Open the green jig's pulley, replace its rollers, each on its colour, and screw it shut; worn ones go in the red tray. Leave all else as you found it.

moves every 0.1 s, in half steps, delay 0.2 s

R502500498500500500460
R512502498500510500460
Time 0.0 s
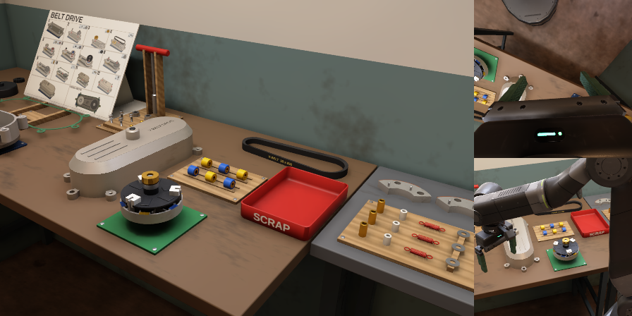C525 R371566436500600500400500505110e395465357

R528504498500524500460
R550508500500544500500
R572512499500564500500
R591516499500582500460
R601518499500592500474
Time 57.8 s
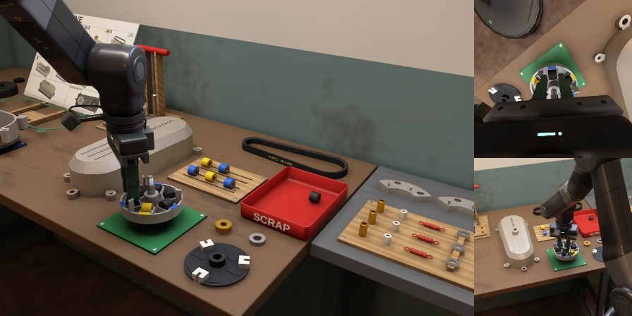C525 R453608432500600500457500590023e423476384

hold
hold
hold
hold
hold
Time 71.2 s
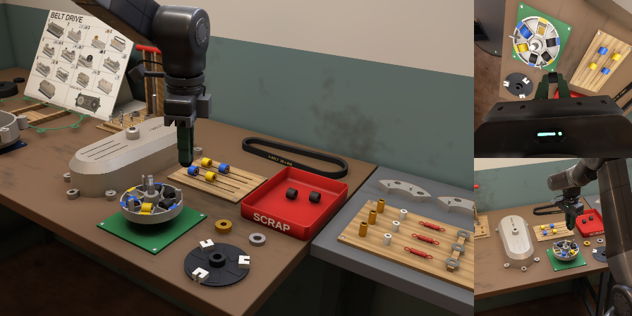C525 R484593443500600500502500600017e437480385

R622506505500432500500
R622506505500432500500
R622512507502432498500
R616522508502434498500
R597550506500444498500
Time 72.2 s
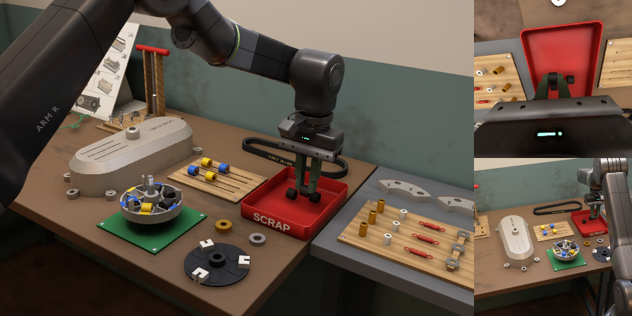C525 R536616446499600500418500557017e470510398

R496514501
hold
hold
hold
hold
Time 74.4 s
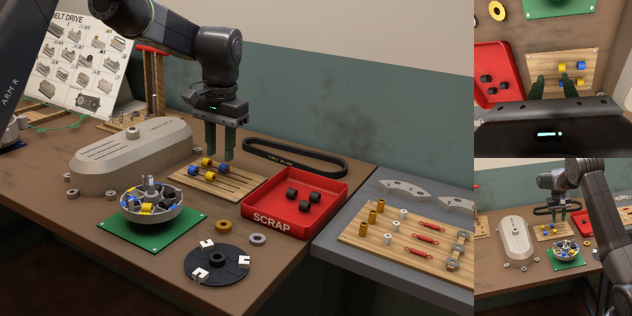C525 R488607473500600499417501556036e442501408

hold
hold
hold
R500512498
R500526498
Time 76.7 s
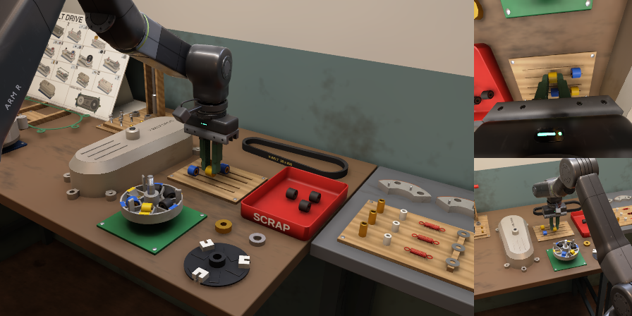C525 R487611473500600500416500554017e442500408

R436450438500418500500
R431476430498408498500
R429490430498406498500
R429498430498406500500
R428500428500406502500
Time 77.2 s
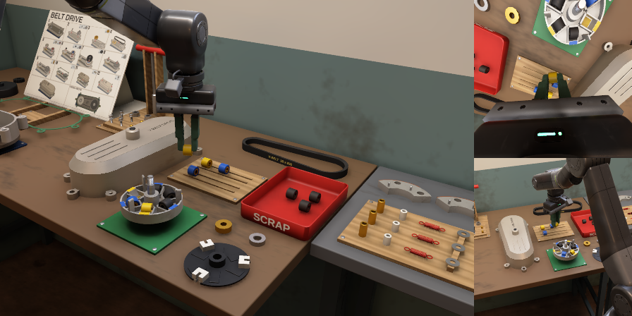C525 R472597459501600500401501490017e431483393

R433504432500410500500
R440512441500420500500
R459530461498448500500
R481542480498476500500
R495538493500492500500
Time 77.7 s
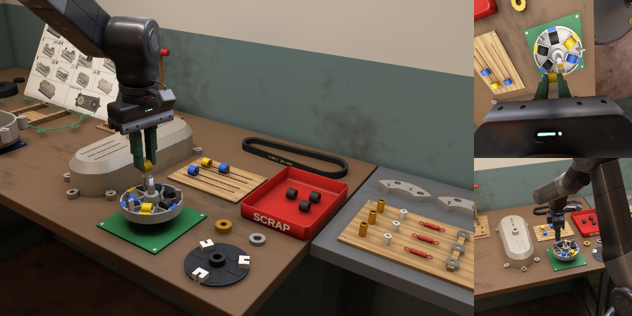C525 R455599442500600501439501421017e423476384

R500524498
R500518498500500500500
R500518498
R498516498
R498514498
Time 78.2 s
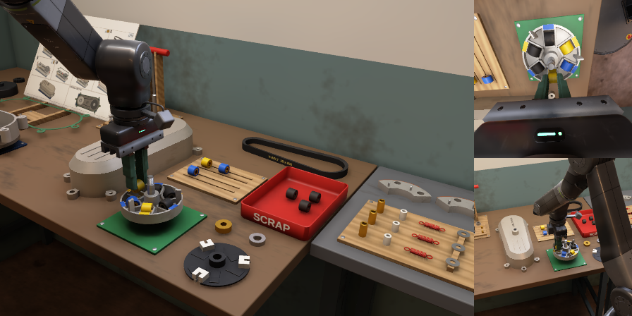C525 R453608441500600500444500417017e424479388

R500508498
hold
hold
hold
R498498498500500500510
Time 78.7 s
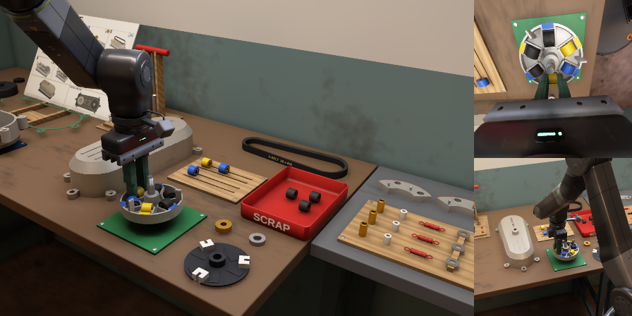C525 R453610441500600500444500417017e424480390

R498498498500500500506
hold
hold
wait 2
R500488498
R500464498
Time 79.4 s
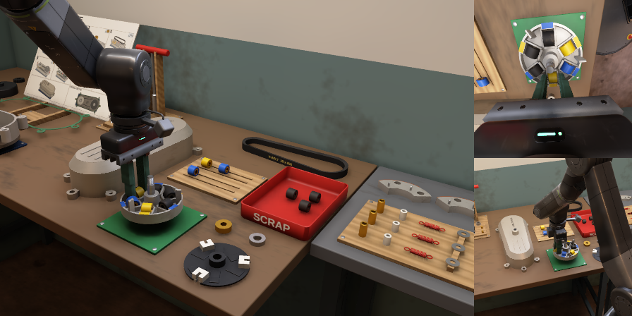C525 R453610441500600500444500417023e424480390

R502448498502512500500
R508448501502534500500
R517460506500556500500
R521478509500572500500
R526492511500582500500
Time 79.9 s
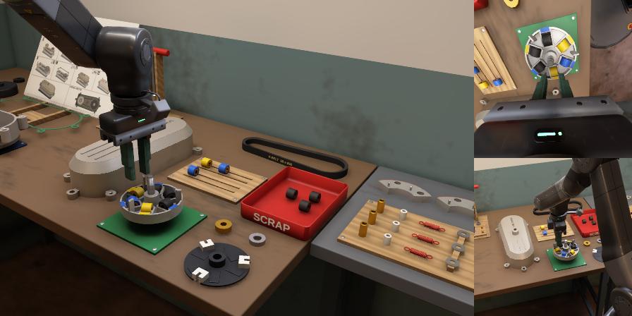C525 R455599442500600500426501433023e423476383

R526498511500584500500
R523504509500578500500
R519514506500566500500
R512524502500544500500
R504530499500520500500
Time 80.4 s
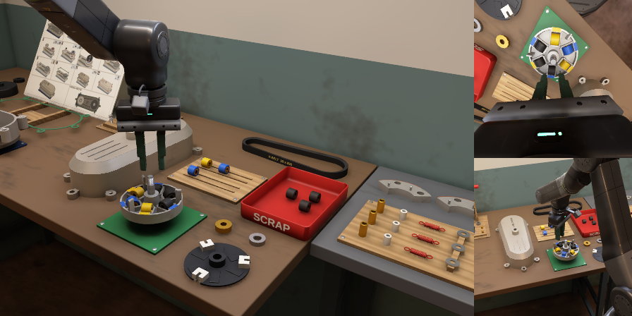C525 R462600445500600500400500499023e427478386

R498530498
R496528499
R496524499
R496522499
R498516498500498500477
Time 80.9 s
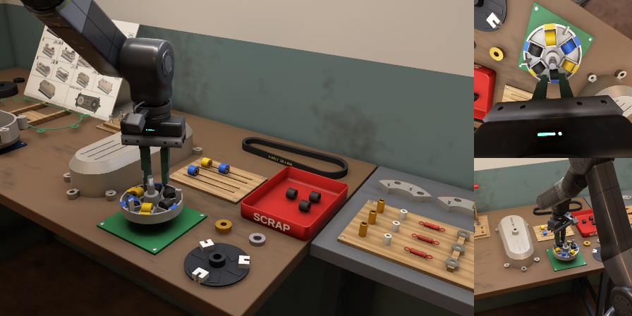C525 R462608445500600500400500508023e428482391

hold
R500500498502500500500
hold
R500498498
hold
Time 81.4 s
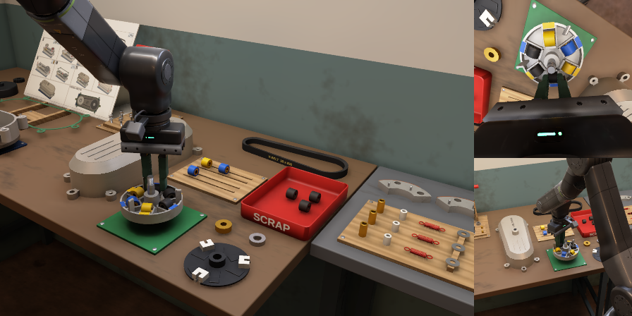C525 R462610445500600500400500507017e429482392

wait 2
R500486498
R500472498
R500460498
R504454499500502500500
R531452502500508500500
R561456504500514500500
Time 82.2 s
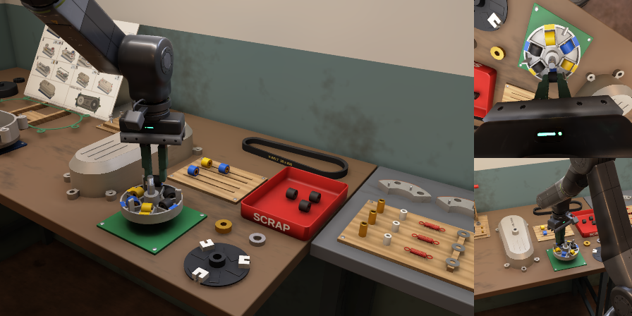C525 R462603445500600501400500508017e428479388

R588472509500520500500
R604490511500524500500
R612498512500526500500
R614498512500528500500
R612498510500528498500
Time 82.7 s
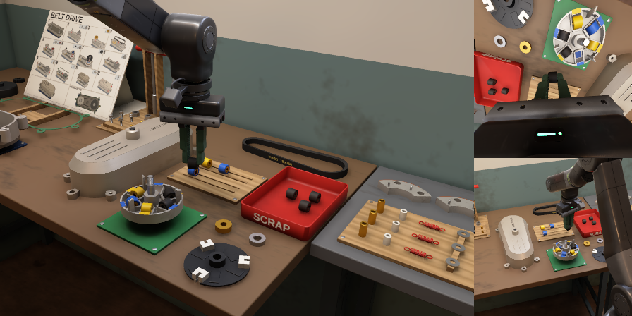C525 R486596448500600500404499527017e439483389

R610500510500526498500
R608506511500526498500
R604518511500526500500
R588548509502520500500
R565574506502516498500
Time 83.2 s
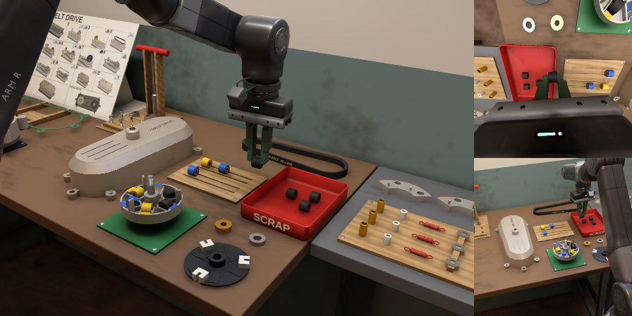C525 R519600452499600500415499552017e457497396

R535578504
R510566501
R500548498
R498532498500502500513
R498514498
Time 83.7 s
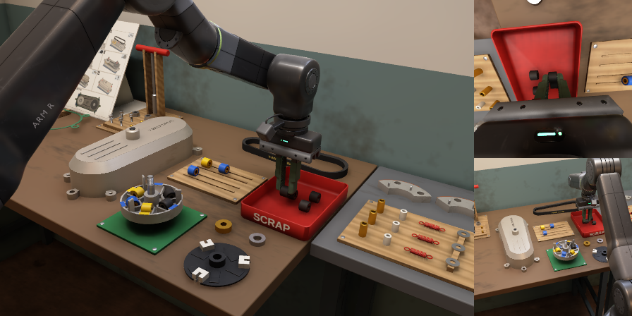C525 R526617452500600500417500556017e465510401

hold
hold
hold
hold
hold
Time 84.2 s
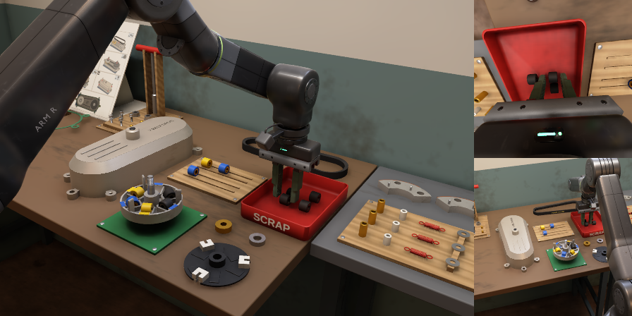C525 R526619452500600500418500557030e466511402

hold
R498474498500500500506
R496450501
R478430517
R458430538
R437454560500498500500
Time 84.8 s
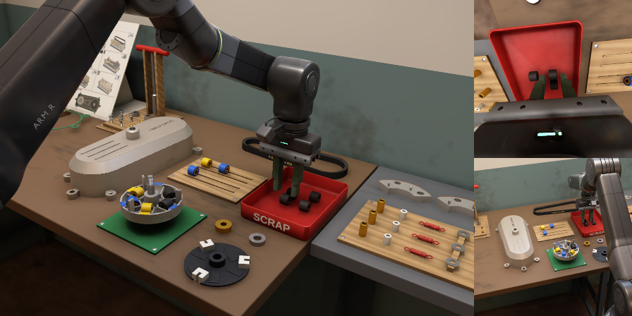C525 R526612453500600500418500557036e463506400

R423482574
R415498579
R415500579
R419504577
R426512570
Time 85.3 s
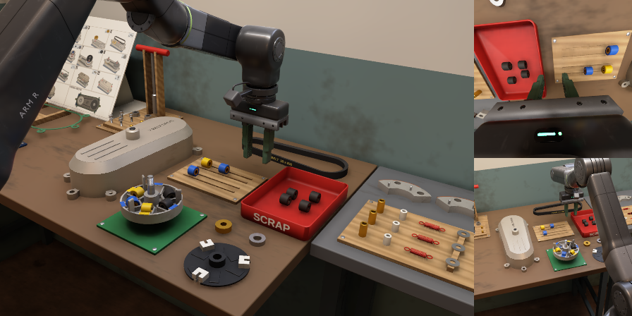C525 R507604471500600500417500556036e451507408

R451528542
R478536517
R494526503
hold
hold
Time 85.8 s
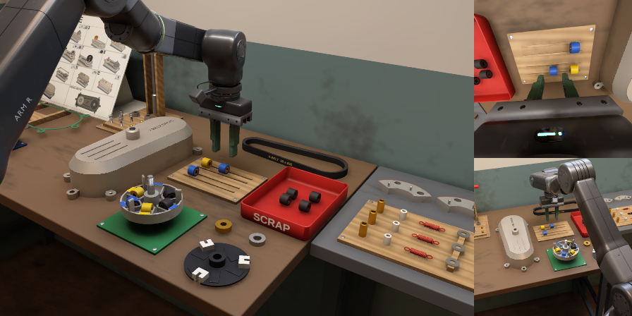C525 R494611484500600500417500556036e446513415

hold
R500512498
R500526498
R498532498
R498528498
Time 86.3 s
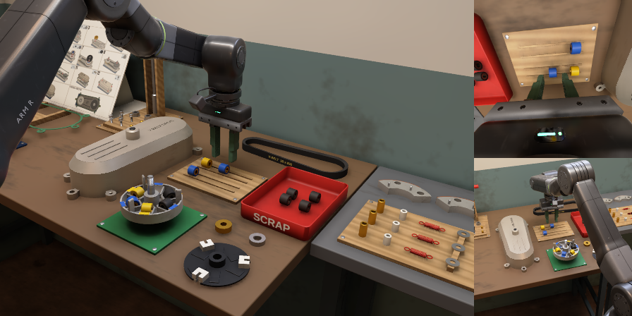C525 R494614484500600500417500556036e447514416

R498516498
hold
hold
R498498498500500498464
hold
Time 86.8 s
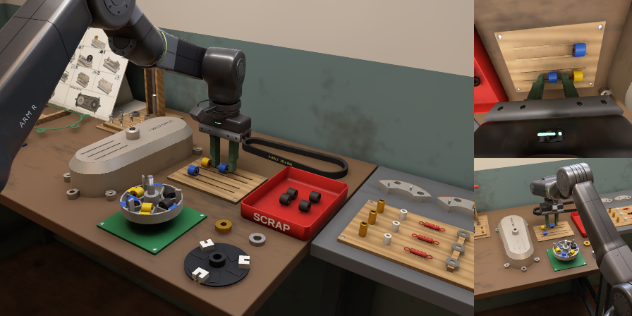C525 R494618484500600500417500556036e447516417

hold
hold
hold
hold
hold
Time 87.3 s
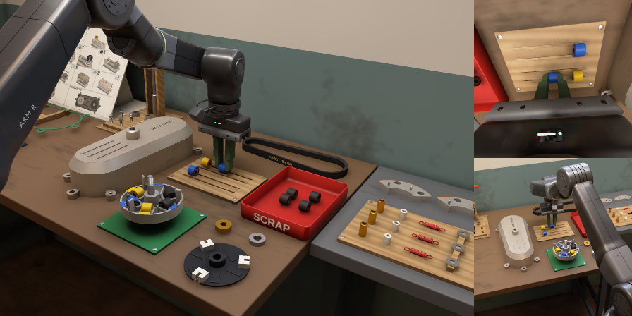C525 R494618484501600500417501556017e447516417

hold
R498470498
R495438495500498500500
R481410476500492500500
R464402456500484500500
R443424431500474500500
R426460411500468500500
R417484402500464500500
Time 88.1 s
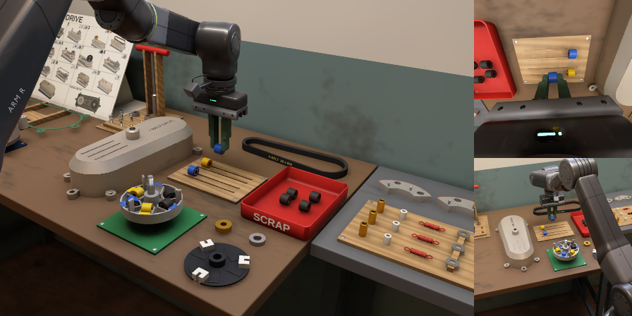C525 R487598475501600500411500546017e441498406

R417494400498462500500
R417502400498462500500
R421508405498464502500
R445528434500476502500
R473548465500488500500
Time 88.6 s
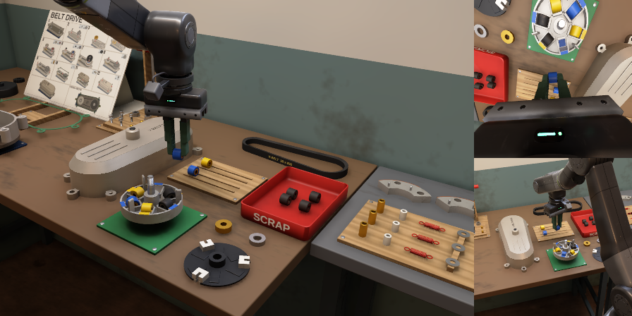C525 R467597452501600501401501516017e428479388

R491544489
R498526496
R500516498500500500500
R500516498
R498518498
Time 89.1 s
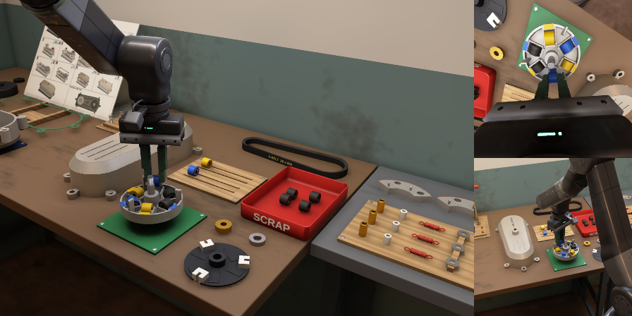C525 R462607445500600500400500507017e428481390

R498516498
R500508500
hold
hold
hold
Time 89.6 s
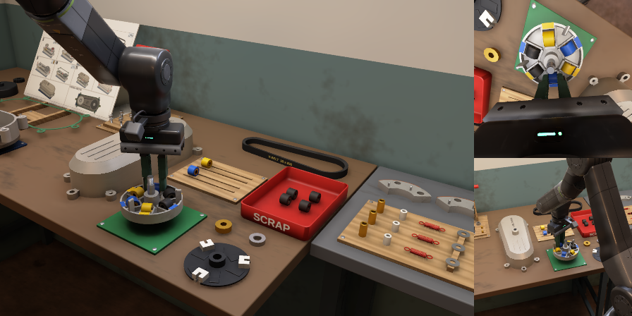C525 R462610445500600500400500507017e429483392

R498498498500500500510
R498498498500500500506
hold
hold
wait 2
R500486498
